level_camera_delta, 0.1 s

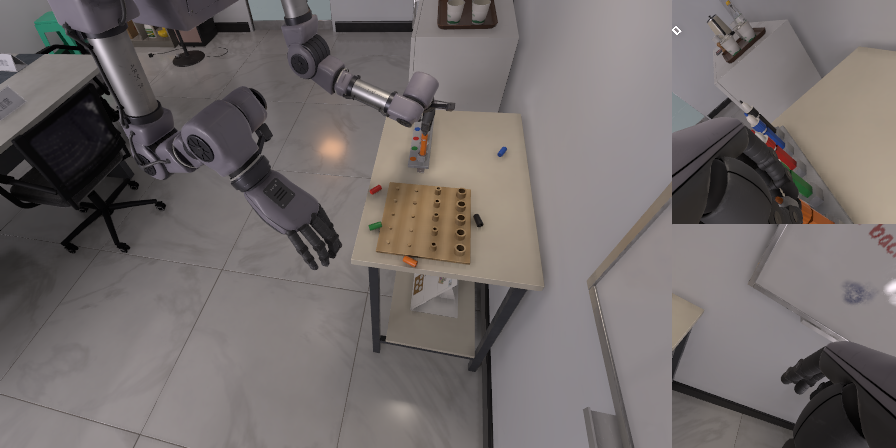R -104 492 384, 0 100 0, 87 0 -49, 96, tips 15 -12 123, 26 105 124, 5 106 125, -16 106 122, -40 102 103. L 213 712 949, -1 100 0, -31 -1 -95, 5, tips 16 -37 124, 21 -57 125, 5 -56 125, -11 -40 63, -27 -38 57. Base. Camera 849, -8 77 63, 100 10 0

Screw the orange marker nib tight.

R500500500 L499500500500559499495t501487496i499507498m500507497r500500498l500500498 B500500500
